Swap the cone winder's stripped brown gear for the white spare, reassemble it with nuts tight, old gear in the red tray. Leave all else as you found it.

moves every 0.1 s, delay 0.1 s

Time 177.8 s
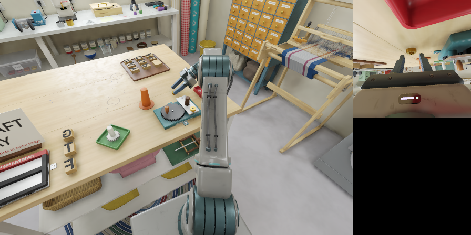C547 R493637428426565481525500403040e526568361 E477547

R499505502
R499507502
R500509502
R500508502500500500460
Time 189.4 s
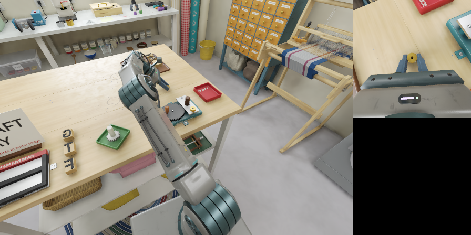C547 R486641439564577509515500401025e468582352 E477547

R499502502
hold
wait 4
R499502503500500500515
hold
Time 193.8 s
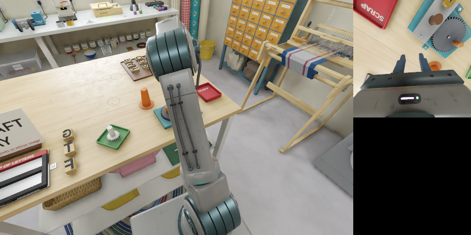C547 R499618416499600500462500407036e495543335 E477547

R525501457500521499500
R526501457500521499500
R525502457499522500500
R525505459499522500500
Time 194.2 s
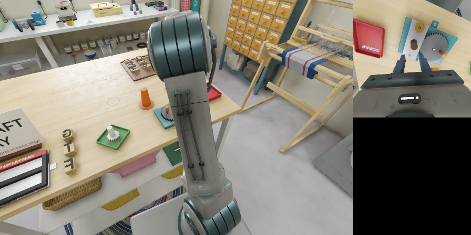C547 R508618400500600501439501421036e499533320 E477547

R522509462499521500500
R514517475499521500500
R506524490499521500500
R501524500500520499500
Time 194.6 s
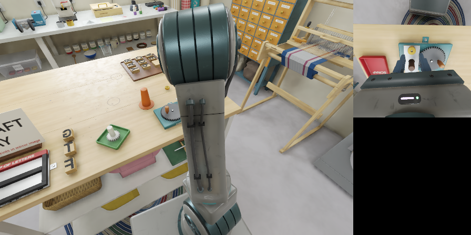C547 R516621385499600500418499443036e504527309 E477547

R500517501500518499500
R500508501500511500500
R500504502
R500502502500501500500
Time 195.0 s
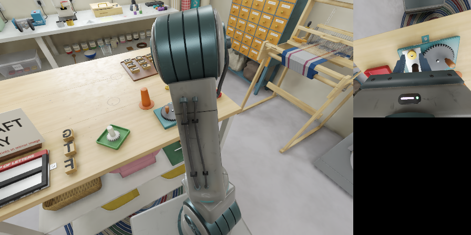C547 R517628384500600500406500465036e502528311 E477547

hold
hold
R499506501
R499510501
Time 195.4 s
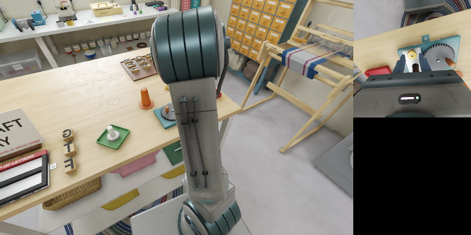C547 R517628385500600500406500465036e502528311 E477547

R499512501
R500511502
hold
hold
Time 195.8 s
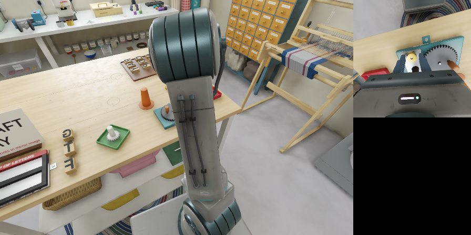C547 R517632384500600500406500465036e501529313 E477547

R500501501
R500501501500499500464
hold
hold
hold
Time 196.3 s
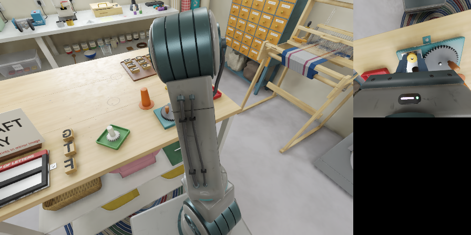C547 R517632384500600500407500465026e501529313 E477547

R499501501500488500500
R499501501500466500500
R499501501500448500500
R499501501500441500500
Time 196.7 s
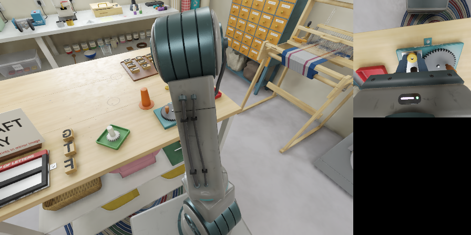C547 R517632384500600500415500447026e502529313 E477547

R499501501500440500500
R499501501500440500500
R499501501500441500500
R499501501500441500500
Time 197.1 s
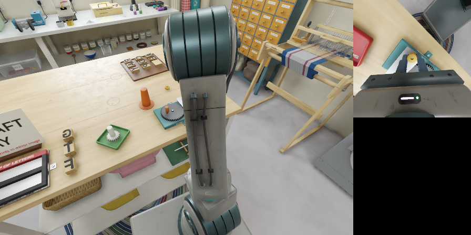C547 R517632384500600500483500401026e506528313 E477547

R499501502500441500500
R499501502500441500500
R499501502500440500500
R499501502500440500500
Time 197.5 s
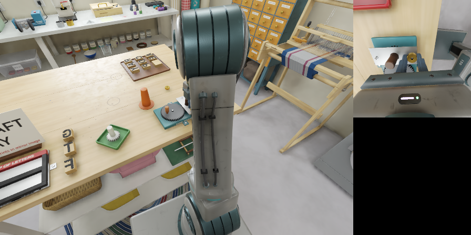C547 R517632384500600500561500421026e510528313 E477547

R499501502500441500500
R499501502500441500500
R499501502500441500500
R499502502500441500500
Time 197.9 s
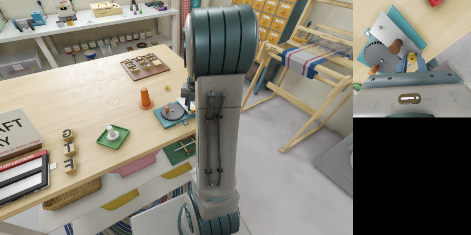C547 R517632384500600500600500493026e513528313 E477547

R499502502500441500500
R499502502500440500500
R499502502500440500500
R499502502500441500500
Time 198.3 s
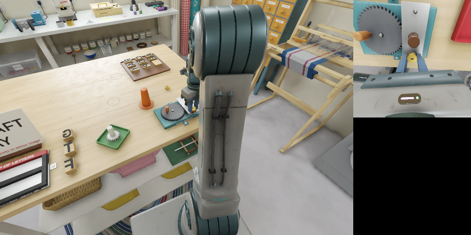C547 R517632384500600500572500569026e515527313 E477547

R498502502500441500500
R498502502500441500500
R498502502500440500500
R498502502500440500500
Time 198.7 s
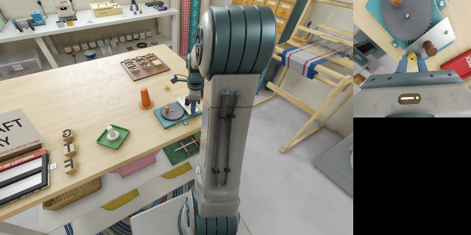C547 R517632384500600500497500600026e518527313 E477547

R498502501500441500500
R499502501500441500500
R499502501500453500500
R499502501500475500500
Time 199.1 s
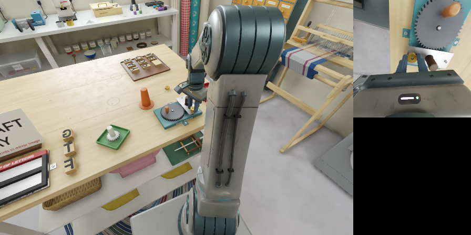C547 R517632384500600500424500565026e521527313 E477547

hold
hold
hold
R498502501500501500510
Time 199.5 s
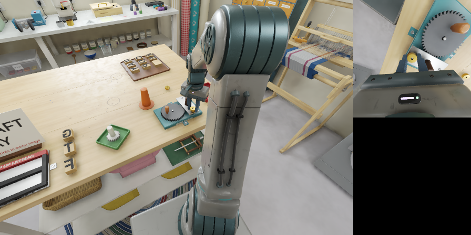C547 R517632384500600500412500547026e521527313 E477547

R498502501500506500500
R499502501500525500500
R500501501500545500500
R500501502500557500500
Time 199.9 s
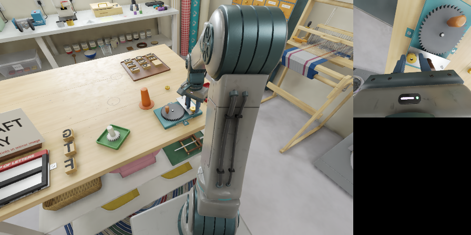C547 R517632384500600500424500565036e521527313 E477547

R500501502500559500500
R500501501500559500500
R500501501500559500500
R500501501499559500500
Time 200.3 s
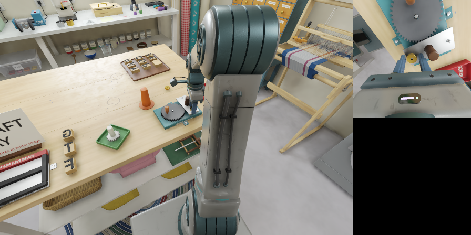C547 R517632384500600500497500600036e518527313 E477547

R500502501499559500500
R499502501500558500500
R499501501500558499500
R499501501500559500500
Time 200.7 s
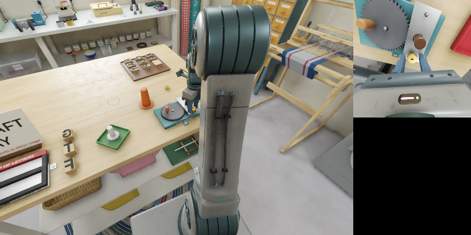C547 R517632384500600500571500570036e516527313 E477547

R500501502500559500500
R500501501500559500500
R500501501500559500500
R499502501500559500500
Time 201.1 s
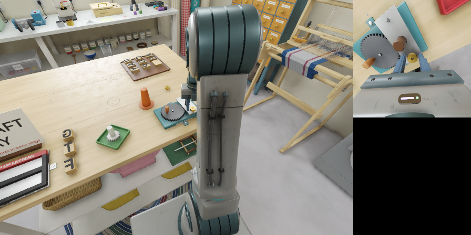C547 R517632384500600500600500494036e513528313 E477547

R500502501500558500500
R500502501500558500500
R500501501500559500500
R499501501500559500500
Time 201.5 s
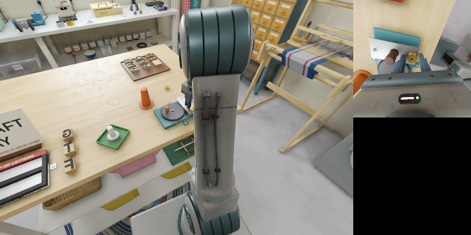C547 R517632384500600500564500423036e511528313 E477547

R499501502500559500500
R500502501500559500500
R500502501500559500500
R500501501500558500500
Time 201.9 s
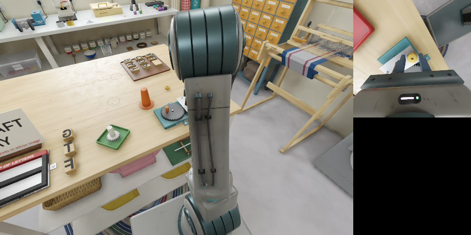C547 R517632384500600500486500401036e508528313 E477547

R499501502500555500500
R499501502500537500500
R500501501500513500464
R500501501500481500500
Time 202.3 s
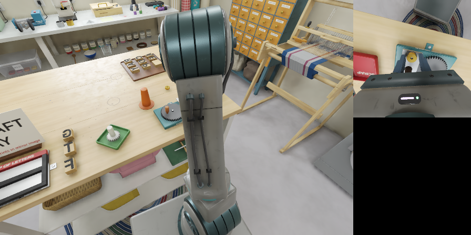C547 R517632384500600500430500429036e505529313 E477547

R500502501500456500500
R500502502500443500500
R500501501500441500500
R500501501500441500500
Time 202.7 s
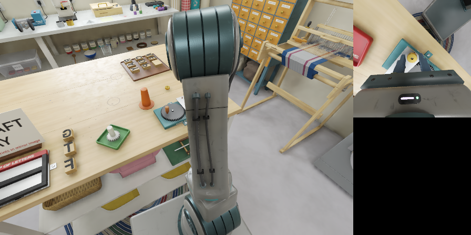C547 R517632384500600500483500402033e507528313 E477547

R500501501500440499500
R500501502500440500500
R500501502500441500500
R500501502500441500500
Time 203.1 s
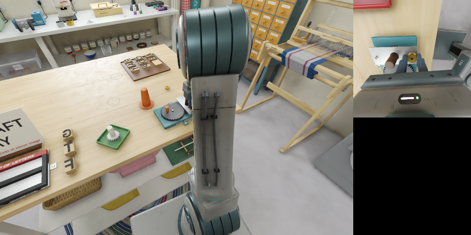C547 R517632384500600500562500421025e510528313 E477547

R499501502500441500500
R499501502500441500500
R499501502500441500500
R499501502500440500500
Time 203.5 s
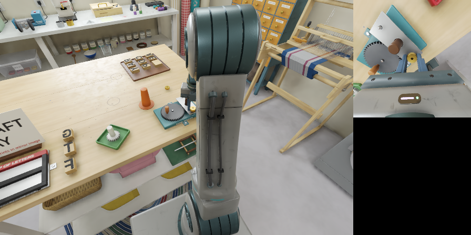C547 R517632384500600500600500492025e513528313 E477547

R499501502500440500500
R499501502500440500500
R499501502500441500500
R499501502500441500500
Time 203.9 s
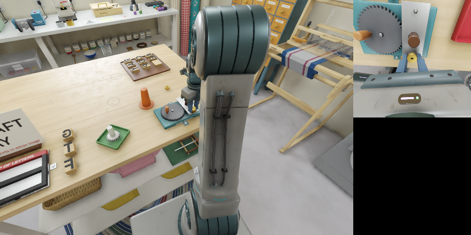C547 R517632384500600500572500569025e516527313 E477547

R498501502500441500500
R498501502500440500500
R498501502500440500500
R498501502500441500500
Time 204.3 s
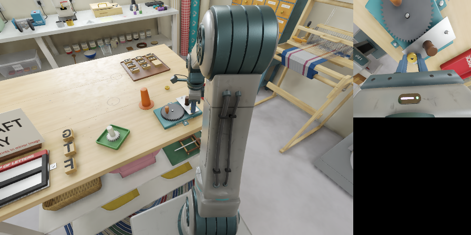C547 R517632384500600500497500600025e518527313 E477547

R498501501500441500500
R498501501500441500500
R498501501500444500500
R498501501500463500500
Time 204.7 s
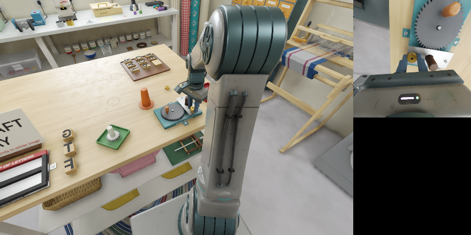C547 R517632384500600500424500565025e521527313 E477547

hold
hold
hold
R499502501500500500500
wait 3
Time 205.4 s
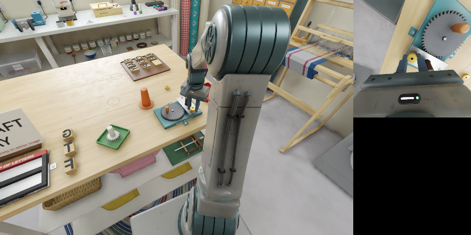C547 R517632385500600500411500546025e522527313 E477547

R499502501500500500500
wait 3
R499501501500502500510
R499501501500507500500
R499501501500526500500
R500501501500545500500
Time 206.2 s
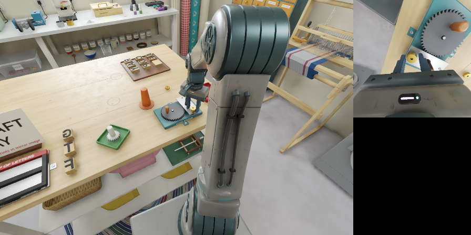C547 R517632384500600500415500552035e522527313 E477547

R499501501500556500500
R499501501500558500500
R500502501500559500500
R500502501500559500500
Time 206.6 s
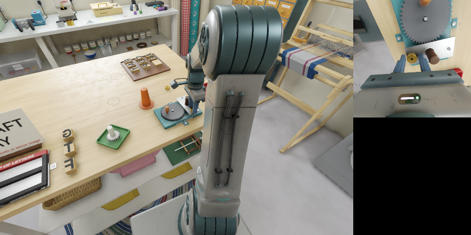C547 R517632384500600500476500597035e519527313 E477547

R500502501500559500500
R499501502500559500500
R499501502500559500500
R500501501500559500500
